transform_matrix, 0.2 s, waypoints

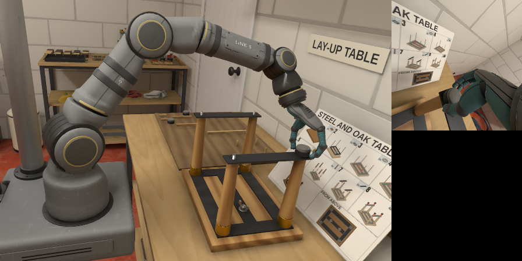R 585 -52 260, -1 0 -100, 50 -87 -1, 40, tips 13 13 105, 20 65 105, 5 65 105. Base. Camera 124 -592 571, 29 87 -40, 96 -28 9
matrix: 0.869 0.495 -0.006 0.585 0.495 -0.869 0.004 -0.052 -0.004 -0.007 -1.000 0.260; gripper: 0.040; thumb: 0.013 0.013 0.105; index: 0.020 0.065 0.105; middle: 0.005 0.065 0.105
base: 0.000 0.000 0.000

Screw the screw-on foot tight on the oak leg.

matrix: 0.078 0.997 -0.004 0.584 0.997 -0.078 0.000 -0.051 -0.001 -0.004 -1.000 0.260; gripper: 0.041; thumb: 0.014 0.013 0.104; index: 0.020 0.066 0.105; middle: 0.005 0.066 0.105
base: 0.000 -0.001 0.000
